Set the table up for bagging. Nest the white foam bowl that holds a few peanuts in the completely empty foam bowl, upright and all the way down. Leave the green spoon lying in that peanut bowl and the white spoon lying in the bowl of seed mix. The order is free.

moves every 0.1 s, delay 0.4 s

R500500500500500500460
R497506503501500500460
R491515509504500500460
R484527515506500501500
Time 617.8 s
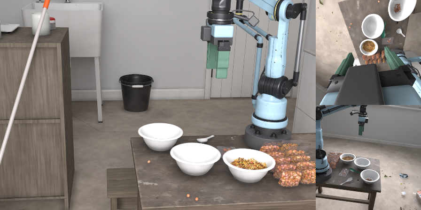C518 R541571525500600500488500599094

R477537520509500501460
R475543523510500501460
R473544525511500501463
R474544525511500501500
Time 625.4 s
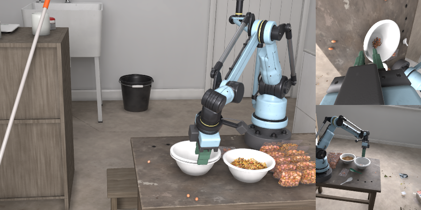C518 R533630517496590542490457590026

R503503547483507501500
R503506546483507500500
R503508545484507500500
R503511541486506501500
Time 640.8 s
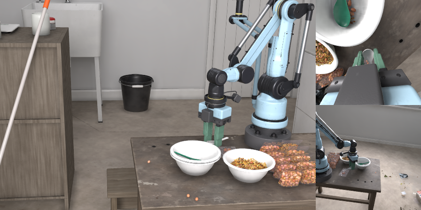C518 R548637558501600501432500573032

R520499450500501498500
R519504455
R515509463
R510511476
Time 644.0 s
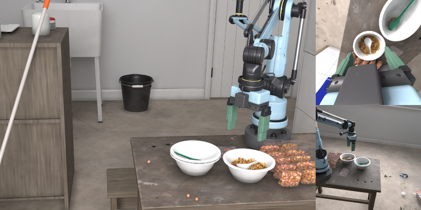C518 R564612520500600500433500574094

hold
hold
hold
hold
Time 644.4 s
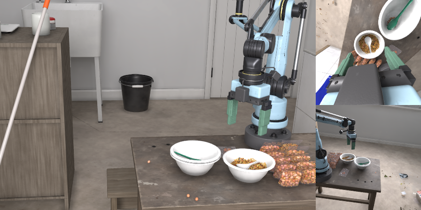C518 R564610520500600500433500574094

hold
hold
hold
hold
hold
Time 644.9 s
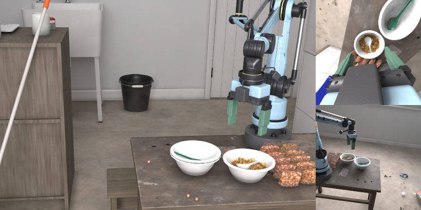C518 R564610520500600500433500574094

hold
hold
hold
hold
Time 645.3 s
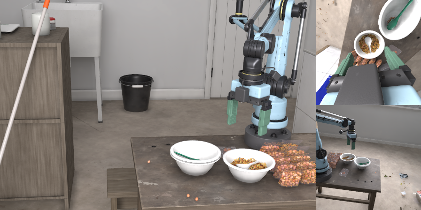C518 R564610520500600500433500574094

hold
hold
hold
hold
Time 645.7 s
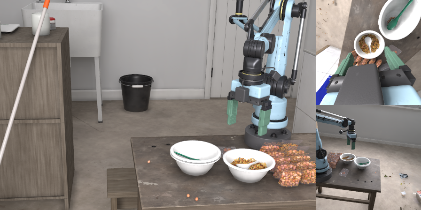C518 R564610520500600500433500574094

hold
hold
hold
hold
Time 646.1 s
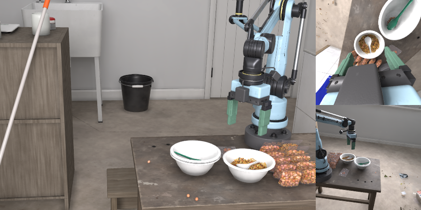C518 R564610520500600500433500574094

done
